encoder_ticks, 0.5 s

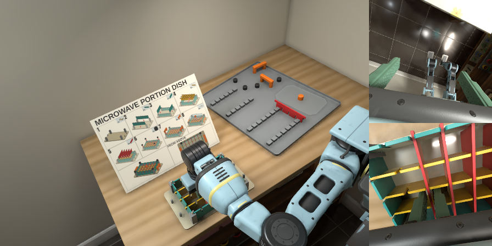R joints 119 -10 85 108 -89 -95 2, 395 -531 40, 0 0 -100, -98 17 0, 14. L joints 156 46 -89 116 -56 102 -106, 387 193 247, 0 0 -100, 0 -100 0, 110. Torso joints 351. Base. Camera 695 -97 905, -39 -60 -70, -76 64 -13
3398,1934,3013,3275,1033,964,2073,14,3818,2575,1038,3372,1407,3208,842,110,351,0,0,2048

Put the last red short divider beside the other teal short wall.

3452,1962,2948,3356,945,919,1952,14,3818,2574,1037,3372,1406,3207,842,110,351,0,0,2048
